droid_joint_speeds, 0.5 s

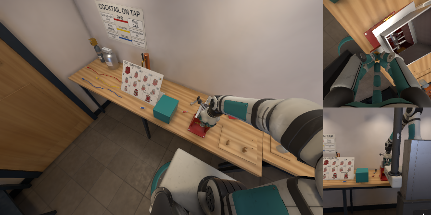R joints -23 0 138 -5 35 113, 410 135 207, 15 0 -99, 8 -100 1, 12, tips 0 -14 147, 13 -4 147, 8 12 147, -8 11 146, -14 -4 147. Torso joints 706. Base. Camera 2 223 840, 48 28 -83, 50 -87 0

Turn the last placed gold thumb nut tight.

[-0.01, 0.00, 0.00, -0.01, -0.01, -1.95, 0.92, 0.000, 0.000, 0.000, 0.000, 0.000, 0.000, 0.000, 0.000, 0.000, 0.000, 0.000, 0.000, 0.000, 0.000, 0.000, 0.000, 0.000, 0.000, 0.000]
